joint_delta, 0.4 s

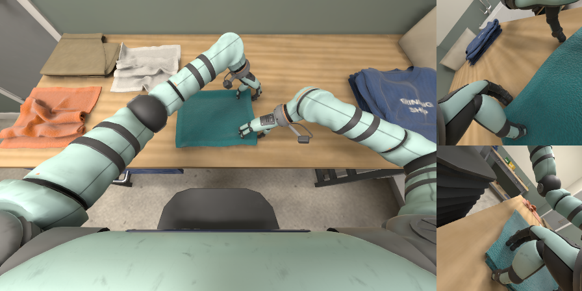R joints 40 61 -42 123 106 -65 -19, 378 -118 820, 1 13 -99, 0 99 13, 49, tips 12 9 104, 18 71 105, 3 70 106. L joints 75 5 -41 54 92 -88 -16, 548 -113 818, 0 10 -100, 0 100 10, 50, tips 12 -8 105, 18 -70 105, 3 -71 106. Torso joints 192. Base. Head 0 57. Camera 157 -2 1285, 37 0 -93, 0 -100 0

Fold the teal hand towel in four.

R500497498499497500502501t500501500i500499500m500499500 L499501500500500500498501t500500500i500500500m500500500 B500500500 E499500
